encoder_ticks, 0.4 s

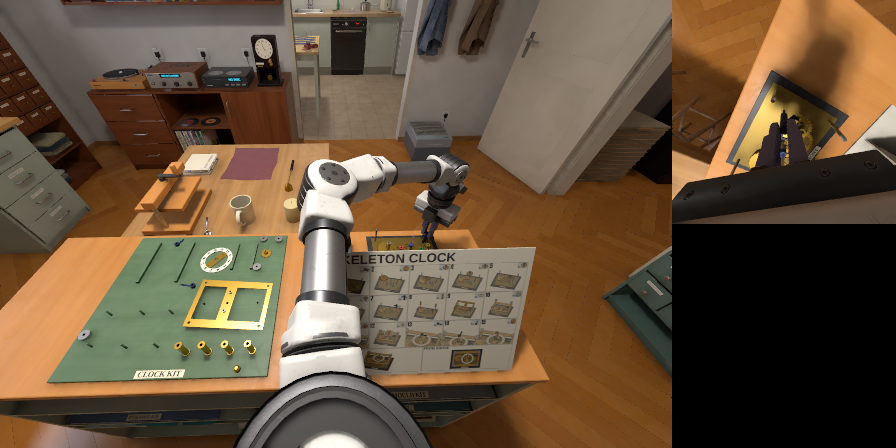R joints -6 98 107 73 78 76 -18, 782 -300 84, 0 0 -100, -73 -68 0, 11. Torso joints 669. Base. Camera 251 -2 662, 70 -2 -71, -3 -100 0
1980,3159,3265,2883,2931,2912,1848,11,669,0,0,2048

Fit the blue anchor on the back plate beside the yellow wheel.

1983,3148,3272,2877,2938,2904,1849,0,669,0,0,2048
